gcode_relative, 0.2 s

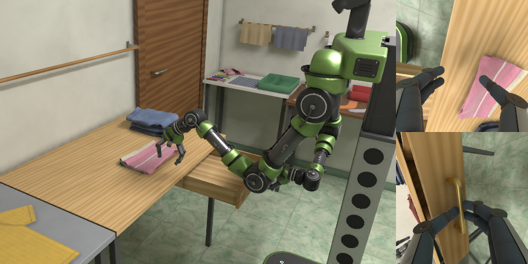R 304 -87 728, 79 0 -62, -62 -1 -79, 4, tips 0 -13 144, 12 9 144, -12 8 145. L 657 198 891, 20 0 -98, 96 22 19, 64, tips 0 41 146, 12 -40 147, -12 -40 147. Base. Camera -54 1363 1631, 40 -82 -41, -89 -46 5

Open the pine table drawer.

T1 G91 G1 X-4.6 Y0.0 Z0.0 A0.0 B0.0 C0.0 S0.0
T2 G91 G1 X0.0 Y0.0 Z0.0 A0.0 B0.0 C0.0 S64.9
